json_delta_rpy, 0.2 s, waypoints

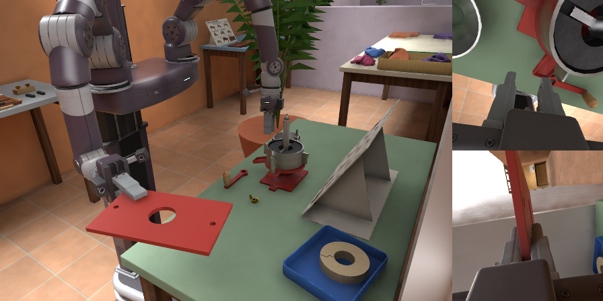R 405 -494 270, 94 -35 1, 0 -1 -100, 12. L 416 178 147, 2 -14 -99, 11 -98 14, 29. Base. Camera 803 -874 622, -43 79 -44, 89 46 -4

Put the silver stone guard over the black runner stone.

{"right": {"position": {"x": 33.5, "y": 45.9, "z": 2.5}, "rotation": {"roll": -0.5, "pitch": -0.8, "yaw": 7.5}, "grip": 0.00}, "left": {"position": {"x": -4.5, "y": 32.0, "z": -6.1}, "rotation": {"roll": -4.4, "pitch": -0.6, "yaw": 8.0}}}
